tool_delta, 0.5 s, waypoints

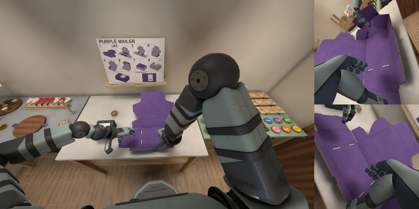R 31 603 249, 4 99 -15, -34 16 93, 72, tips 13 -3 104, 18 82 105, 3 82 105, -10 83 102. L -181 614 264, 1 100 -3, -78 -1 -63, 80, tips 13 7 104, 18 -85 105, 3 -86 105, -10 -86 102. Base. Camera 726, 0 75 66, 100 0 0

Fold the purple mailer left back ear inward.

R511506582505501510501t500500500i500500499m500500500r500500500 L455530500508499531501t500500500i500500500m500500499r500500500 B500500500
